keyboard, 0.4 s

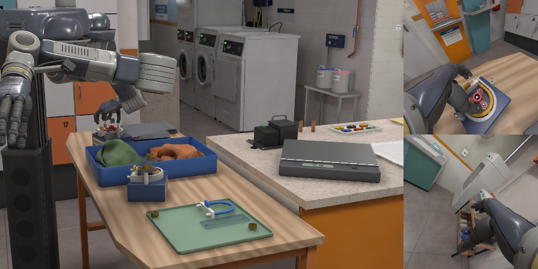R -362 274 971, 0 94 -34, 13 -34 -93, 96, tips 15 -12 123, 21 106 124, 4 106 125, -13 107 122, -28 104 102. L -436 562 2357, -15 92 36, 97 7 24, 79, tips 15 0 124, 24 -93 125, 7 -94 126, -10 -41 66, -21 -39 59. Base. Camera 699, 0 26 97, 100 -1 0

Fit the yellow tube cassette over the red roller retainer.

L> d6 w6 k3 e7 j1 x1
